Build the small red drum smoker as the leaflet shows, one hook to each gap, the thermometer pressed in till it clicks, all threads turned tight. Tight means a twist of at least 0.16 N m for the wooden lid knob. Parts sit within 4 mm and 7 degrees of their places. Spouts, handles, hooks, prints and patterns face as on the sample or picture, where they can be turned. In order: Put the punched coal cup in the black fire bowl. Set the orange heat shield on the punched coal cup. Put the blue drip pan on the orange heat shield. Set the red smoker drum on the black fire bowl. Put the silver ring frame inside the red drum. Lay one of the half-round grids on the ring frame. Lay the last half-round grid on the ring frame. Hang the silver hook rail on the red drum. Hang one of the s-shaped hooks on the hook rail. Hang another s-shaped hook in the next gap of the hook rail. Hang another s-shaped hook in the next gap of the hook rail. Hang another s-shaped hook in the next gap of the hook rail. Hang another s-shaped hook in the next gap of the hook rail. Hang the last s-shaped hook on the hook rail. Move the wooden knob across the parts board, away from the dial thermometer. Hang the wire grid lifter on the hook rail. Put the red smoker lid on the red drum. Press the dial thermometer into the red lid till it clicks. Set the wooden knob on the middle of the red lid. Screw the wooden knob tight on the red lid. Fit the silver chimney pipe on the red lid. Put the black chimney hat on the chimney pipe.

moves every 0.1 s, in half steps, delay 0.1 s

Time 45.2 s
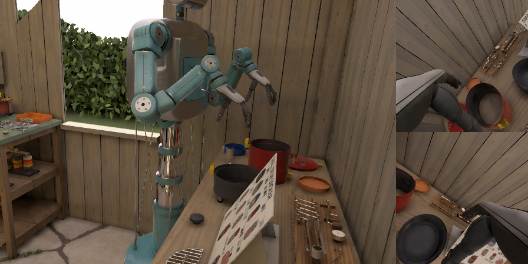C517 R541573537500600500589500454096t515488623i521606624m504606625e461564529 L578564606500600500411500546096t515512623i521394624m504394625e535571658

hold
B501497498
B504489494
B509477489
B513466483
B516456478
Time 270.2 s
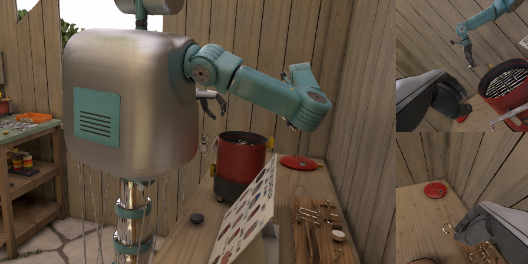C517 R599575549463590524592531525001t515539625i521555626m504556625e580544460 L529575571550587501413550499021t515471625i521436625m504435625e422581580

B515542439
B516545434
B517548429
B518550425
B519552422
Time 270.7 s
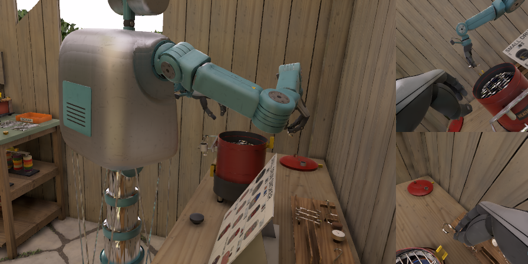C517 R591575532471590533595531501001t515539625i521555626m504556625e552544451 L529575571548587488416550521021t515471625i521436625m504435625e427581605

B519553420
B520554419
B520554419
B519554420
B519552422
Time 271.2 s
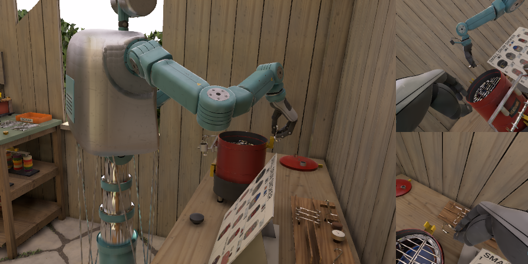C517 R576575515482590540591531472001t515539625i521555626m504556625e514544450 L529575571542587474426550546021t515471625i521436625m504435625e442581634

B518550425
B517548429
R503502499499500502500 B516545433
B515542438
B513538443
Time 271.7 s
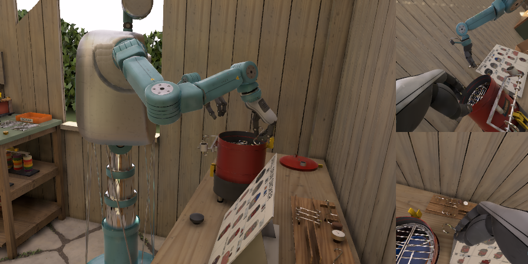C517 R558575504494590544579531447001t515539625i521555626m504556625e481544459 L528575571533587463442550564021t515471625i521436625m504435625e463581656

B511534450
B509529457
B508524465
B506518473
B504512482
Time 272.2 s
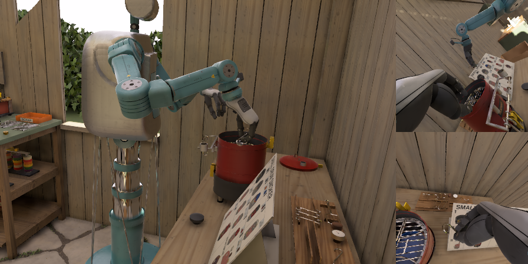C517 R545575500502590544568531434001t515539625i521555626m504556625e461544470 L528575571526587457455550574021t515471625i521436625m504435625e480581667

B502507490
hold
hold
R500500500
hold
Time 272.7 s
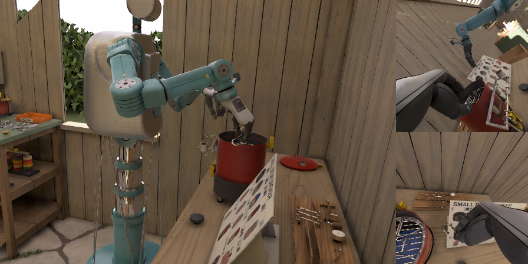C517 R543575499503590544566531431001t515539625i521555626m504556625e458544472 L528575571524587456458550576021t515471625i521436625m504435625e484581669

hold
R498504500508500500500
R496508500516500500500
R490512498526500497500
R486516498532502495500
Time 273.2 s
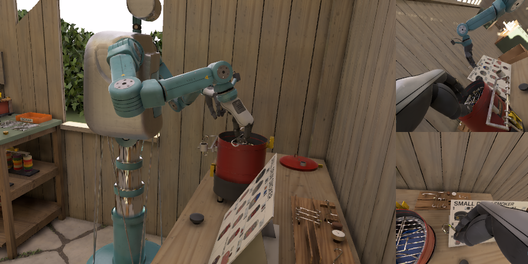C517 R543576499503587549566535433001t515539625i521555626m504556625e456544472 L528575571524587456458550575021t515471625i521436625m504435625e484581669

R478524498536504493500
R470532501536504493500
R460540503536504489500
R452546505534506487500
R442556505534508485500
